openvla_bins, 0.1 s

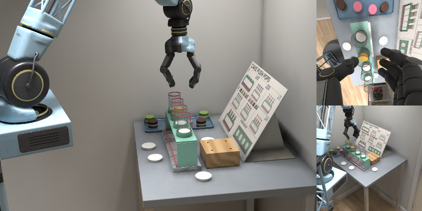R 91 -94 1782, 7 96 28, 99 -5 -9, 53, tips 0 -39 176, 30 37 178, 0 37 178, -30 37 178. Base. Camera 761, -4 -94 -33

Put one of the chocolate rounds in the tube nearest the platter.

138 130 146 131 146 134 88 128 128 128 128 128 128 128 128 128 128 128 128 128 128 128
